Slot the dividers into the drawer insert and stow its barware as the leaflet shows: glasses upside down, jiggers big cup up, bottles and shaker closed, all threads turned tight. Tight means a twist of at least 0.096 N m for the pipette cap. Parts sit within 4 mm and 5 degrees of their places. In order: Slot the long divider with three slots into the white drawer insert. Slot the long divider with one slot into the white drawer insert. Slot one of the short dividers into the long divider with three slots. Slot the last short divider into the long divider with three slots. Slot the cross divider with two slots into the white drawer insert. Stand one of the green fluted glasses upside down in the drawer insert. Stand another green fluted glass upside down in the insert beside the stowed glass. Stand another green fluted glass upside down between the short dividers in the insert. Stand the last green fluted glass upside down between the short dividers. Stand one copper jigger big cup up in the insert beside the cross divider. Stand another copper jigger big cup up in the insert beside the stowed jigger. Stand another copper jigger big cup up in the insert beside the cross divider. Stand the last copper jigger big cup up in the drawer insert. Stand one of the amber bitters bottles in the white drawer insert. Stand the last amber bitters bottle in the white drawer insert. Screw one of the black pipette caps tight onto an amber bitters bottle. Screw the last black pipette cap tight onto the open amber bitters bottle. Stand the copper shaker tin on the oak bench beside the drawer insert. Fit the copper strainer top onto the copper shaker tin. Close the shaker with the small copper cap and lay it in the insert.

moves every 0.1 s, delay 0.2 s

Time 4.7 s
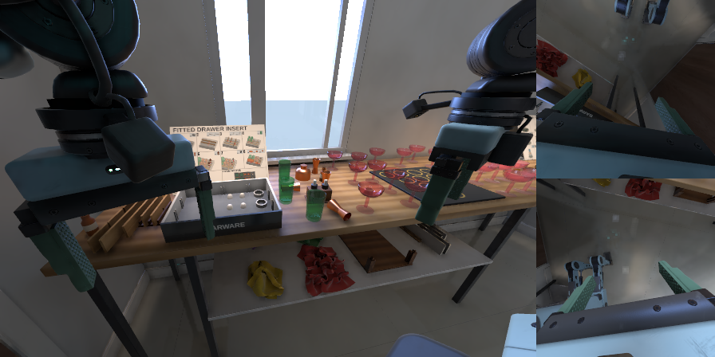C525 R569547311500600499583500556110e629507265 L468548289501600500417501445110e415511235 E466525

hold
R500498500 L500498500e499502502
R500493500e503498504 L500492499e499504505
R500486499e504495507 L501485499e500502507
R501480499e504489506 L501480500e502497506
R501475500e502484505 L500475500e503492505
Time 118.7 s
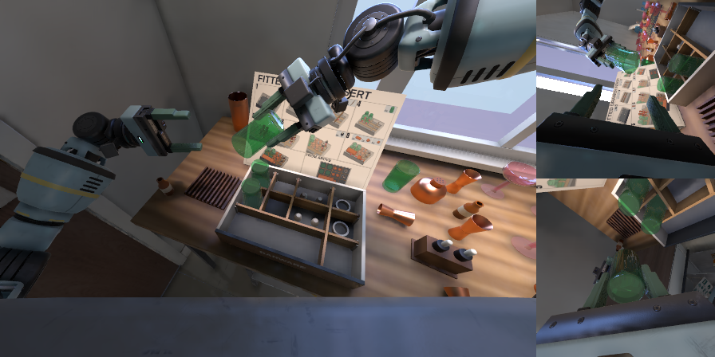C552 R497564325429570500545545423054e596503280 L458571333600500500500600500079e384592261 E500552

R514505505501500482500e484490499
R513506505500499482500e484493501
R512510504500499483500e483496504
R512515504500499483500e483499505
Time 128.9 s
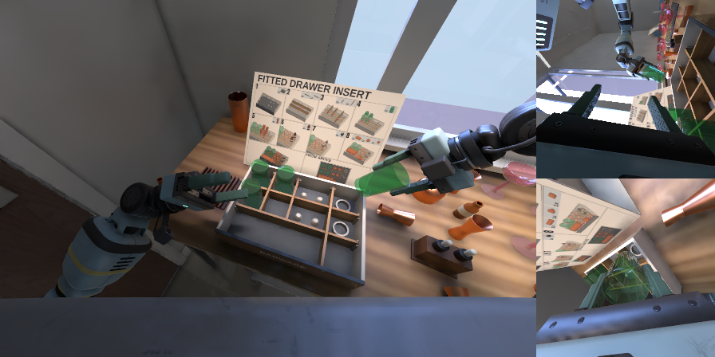C552 R566589313448583521558552437061e643539241 L486577299597474500525593526082e393614237 E500552

R460489492508489512500
R459488492508489512500
R460488492508489512500
R460488491508489512500e493499518
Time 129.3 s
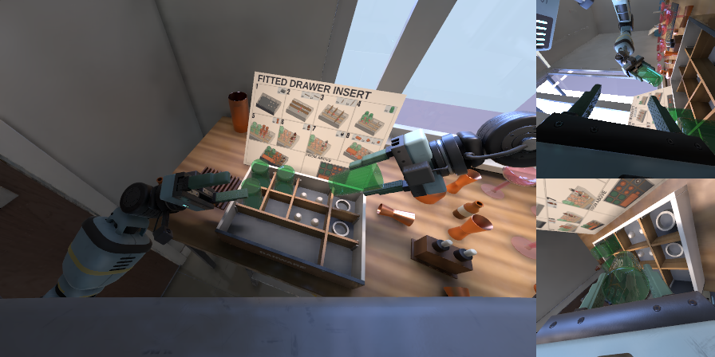C552 R547585309431569520556569454061e642539245 L486577299597474500525593526082e393614237 E500552

R460489491508489511500
R460489491509489511500
R460488490508489512500
R461488490508489512500
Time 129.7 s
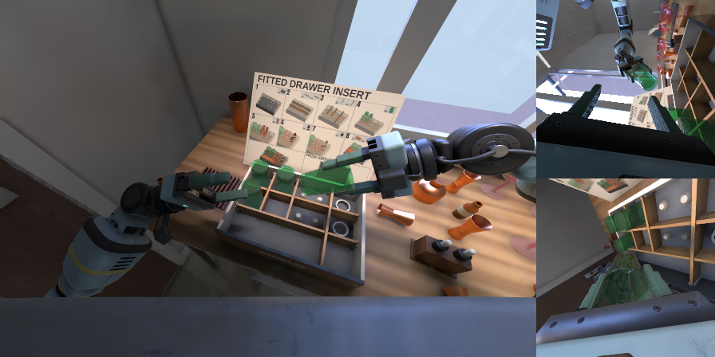C552 R529580305417554515549583473061e638540253 L486577299597474500525593526082e393614237 E500552

R462488491508490512500
R464489491507490511500
R468490491507491510500
R479493495505494507500e489512514
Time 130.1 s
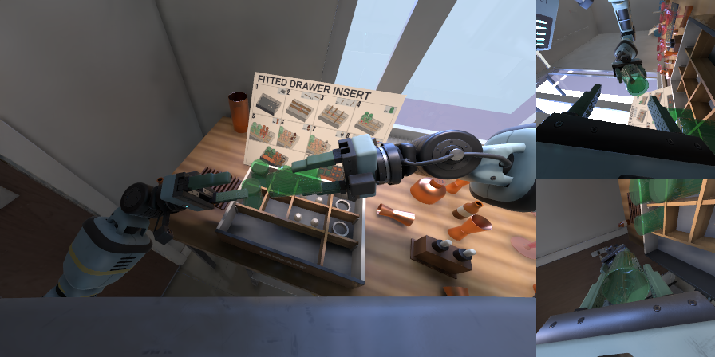C552 R512575301407536506536593491061e632546264 L486577299597474500525593526082e393614237 E500552

R490497497502497504500
hold
hold
R500500500
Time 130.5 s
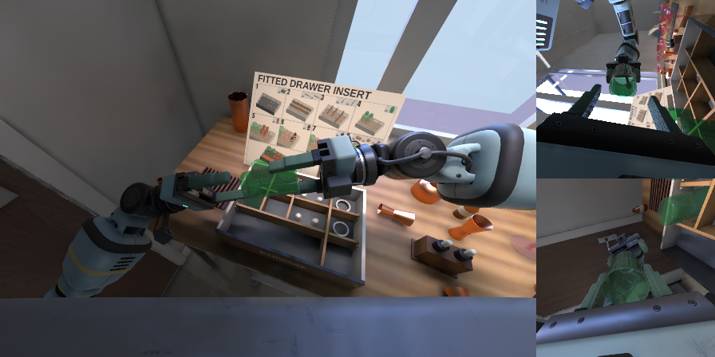C552 R502571298403526499526597500061e627551270 L486577299597474500525593526082e393614237 E500552

hold
hold
hold
L502498497499499499500
R500499500 L504495495499498499500
